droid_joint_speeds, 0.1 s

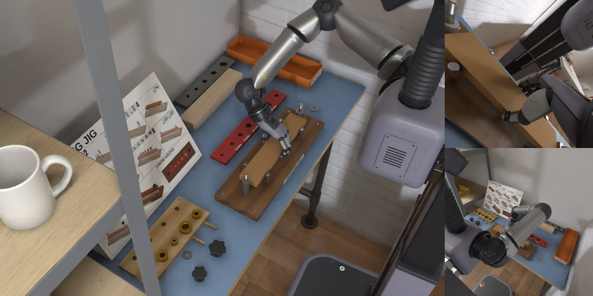R joints 108 22 50 98 141 74 53, 361 -37 68, 0 1 -100, -100 8 0, 51, tips 13 6 104, 18 70 105, 3 71 105, -11 71 102. Torso joints 809. Base. Camera 54 883 1113, 31 -60 -74, -88 -47 0

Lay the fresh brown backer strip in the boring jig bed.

[-0.14, -0.06, -0.04, -0.09, -0.06, -0.08, -0.04, 0.55, 0.000, 0.000, 0.000, 0.000, 0.000, 0.000, 0.000, 0.000, 0.000, 0.000, 0.000, 0.000, 0.000, 0.000, 0.000, 0.00]
